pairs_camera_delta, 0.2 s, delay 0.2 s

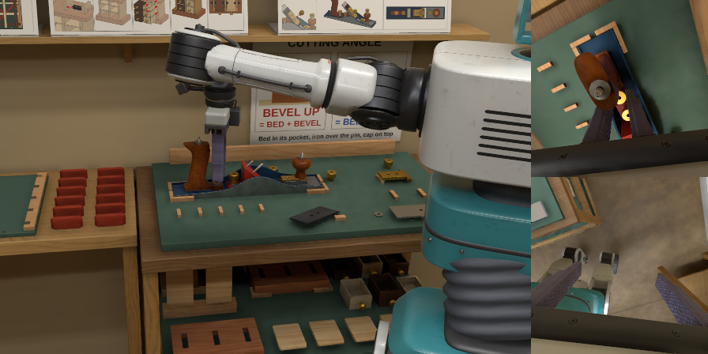R 667 -97 1173, -4 91 42, 96 15 -23, 128. L -107 -9 1471, -4 91 42, 8 -42 91, 23. Base. Camera 682, 4 -91 -42

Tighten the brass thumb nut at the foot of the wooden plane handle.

L: position x=-2 y=-1 z=+3 rotation rx=+1.8 ry=-43.1 rz=-20.1 grip=-6 | base forward=+0 left=+0 turn_left=+0.0
